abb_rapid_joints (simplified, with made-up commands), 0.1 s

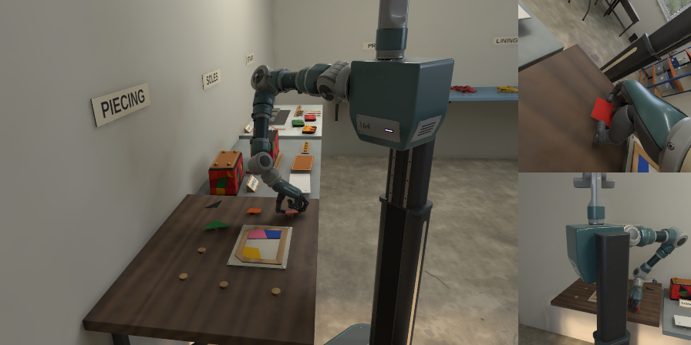R joints -27 89 -34 117 104 -50 -137, 133 -300 824, 7 12 -99, -78 62 2, 26, tips 17 18 107, 16 75 108, 6 44 69, -10 40 61, -21 39 55. Torso joints 795. Base. Camera 885 589 1446, -53 -77 -36, -81 58 -4
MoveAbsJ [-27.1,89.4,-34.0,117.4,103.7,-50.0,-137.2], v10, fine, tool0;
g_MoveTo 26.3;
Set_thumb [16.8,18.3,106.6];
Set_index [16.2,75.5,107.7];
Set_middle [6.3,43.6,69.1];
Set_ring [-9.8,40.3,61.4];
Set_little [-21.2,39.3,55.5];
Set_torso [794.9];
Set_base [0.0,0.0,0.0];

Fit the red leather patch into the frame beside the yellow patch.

MoveAbsJ [-27.2,89.7,-34.1,117.8,103.9,-49.7,-137.0], v20, fine, tool0;
g_MoveTo 11.5;
Set_thumb [16.5,21.7,105.7];
Set_index [16.2,71.6,106.8];
Set_middle [6.9,43.6,67.6];
Set_ring [-9.8,40.8,59.3];
Set_little [-21.0,39.2,55.3];
Set_base [0.1,0.0,0.0];
